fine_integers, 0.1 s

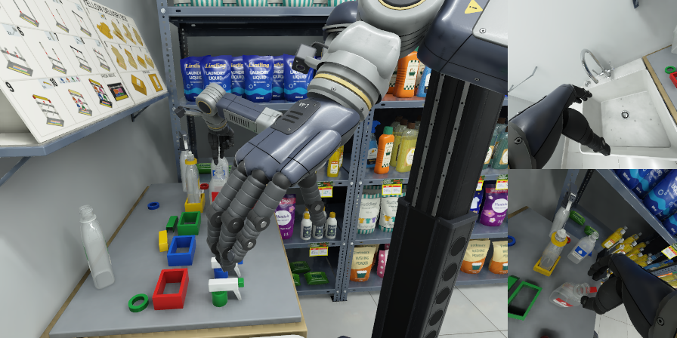R 387 -438 267, 0 -1 -100, -46 -89 1, 43, tips 15 18 124, 24 75 125, 6 76 125, -10 40 66, -21 39 59. L 518 197 399, 0 0 -100, -100 0 0, 96, tips 15 12 123, 21 -106 124, 4 -106 125, -13 -107 122, -28 -104 102. Base. Camera 637 416 563, -38 -85 -36, -91 41 -1
38743,-43788,26681,30450,-7439,45,4275,1540,1767,12448,2397,7519,12526,643,7565,12482,-1025,4046,6638,-2111,3895,5934,51773,19732,39875,22191,-22201,-9,9600,1508,1200,12309,2107,-10566,12423,401,-10619,12530,-1251,-10690,12154,-2811,-10438,10221,0,0,0

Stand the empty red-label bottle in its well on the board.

38654,-43527,24571,30519,-7449,-2,3212,1540,2354,12448,2397,7030,12526,643,7173,12482,-1028,4046,6632,-2075,3898,5950,51783,19741,39869,22198,-22207,-27,9600,1508,1200,12309,2107,-10566,12423,401,-10619,12530,-1251,-10691,12154,-2811,-10438,10221,5,-11,-1
